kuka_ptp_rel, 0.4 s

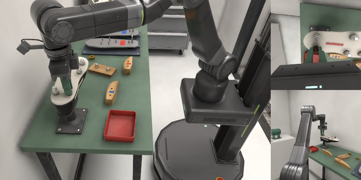R joints -35 44 44 0 92 -157, 609 309 172, 0 0 -100, 21 -98 0, 16. Torso joints 331. Base. Camera 389 794 595, 2 -76 -65, -100 -5 2

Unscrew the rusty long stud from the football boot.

PTP_REL {A1 0.00, A2 -0.06, A3 0.09, A4 0.09, A5 -0.07, A6 -7.87}
GRIP(26.0)
